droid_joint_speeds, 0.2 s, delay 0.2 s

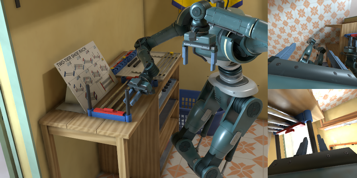R joints 58 33 -88 112 3 -54 72, 504 -1 105, 76 43 -50, -49 87 0, 33. L joints 144 70 -112 127 -58 103 -94, 300 279 352, -1 0 -100, 48 -88 0, 110. Torso joints 381. Base. Camera 898 1272 784, -29 -86 -42, -94 34 -5

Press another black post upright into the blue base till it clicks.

[0.15, 0.13, 0.10, 0.37, 0.26, -0.25, -0.11, 0.70, 0.00, 0.00, 0.00, 0.00, -0.01, 0.00, -0.01, 0.00, 0.000, 0.000, 0.000, 0.00]
